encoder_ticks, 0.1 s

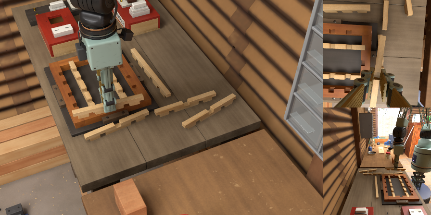R joints -41 38 124 -2 19 48, 504 400 100, -1 -2 -100, -8 -100 2, 15. Torso joints 161. Camera 282 -473 955, 29 65 -70, 91 -41 -1
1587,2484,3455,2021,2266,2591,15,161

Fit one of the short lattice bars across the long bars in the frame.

1557,2502,3402,2043,2287,2572,0,162
